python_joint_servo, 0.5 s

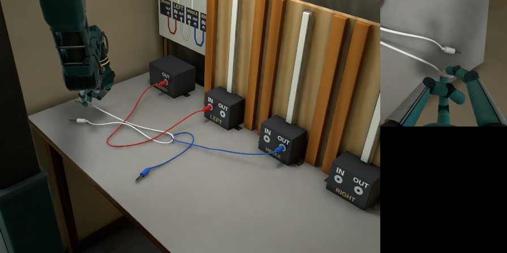R joints -54 17 79 -14 -101 -71, 293 350 883, -23 36 -90, -50 76 43, 22, tips 0 30 107, 12 7 154, -12 7 154. Torso joints 814. Base. Camera -311 -823 1638, 56 61 -56, 74 -67 1
arm.servo_j([-0.947, 0.291, 1.378, -0.245, -1.757, -1.237])
arm.gripper.move(0.022)
arm.move_thumb(0.000, 0.030, 0.107)
arm.move_index(0.012, 0.007, 0.154)
arm.move_middle(-0.012, 0.007, 0.154)
torso.move(0.814)
base.move(0.000, 0.000, 0.000)

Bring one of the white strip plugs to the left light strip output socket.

arm.servo_j([-0.853, 0.180, 1.622, -0.381, -1.931, -1.095])
arm.gripper.move(0.008)
arm.move_index(-0.003, -0.002, 0.145)
arm.move_middle(0.003, -0.002, 0.145)
